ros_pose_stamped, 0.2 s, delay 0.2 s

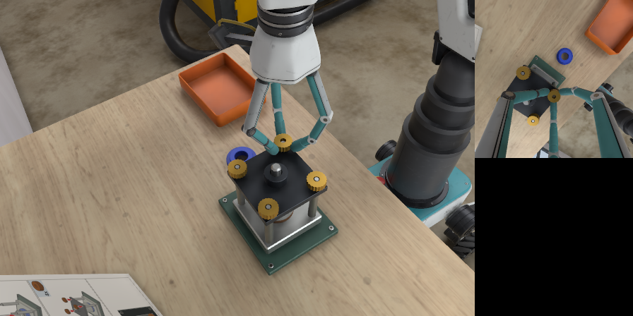R 525 55 129, 0 0 -100, -99 -15 0, 22, tips 0 -17 199, 15 10 199, -15 8 199. Camera 750 373 594, -26 -56 -79, -86 51 -8
pose: {position: {x: 0.5249, y: 0.0547, z: 0.1292}, orientation: {x: 0.757, y: -0.653, z: -0.001, w: 0.001}}
gripper: {position: 0.0219}
thumb: {thumb_x: 0.0000, thumb_y: -0.0169, thumb_z: 0.1992}
index: {index_x: 0.0148, index_y: 0.0100, index_z: 0.1990}
middle: {middle_x: -0.0153, middle_y: 0.0080, middle_z: 0.1994}

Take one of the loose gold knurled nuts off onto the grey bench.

pose: {position: {x: 0.5241, y: 0.0544, z: 0.1292}, orientation: {x: 0.984, y: -0.180, z: -0.001, w: 0.001}}
gripper: {position: 0.0071}
thumb: {thumb_x: 0.0000, thumb_y: -0.0051, thumb_z: 0.1957}
index: {index_x: 0.0032, index_y: 0.0001, index_z: 0.1943}
middle: {middle_x: -0.0013, middle_y: 0.0010, middle_z: 0.1934}
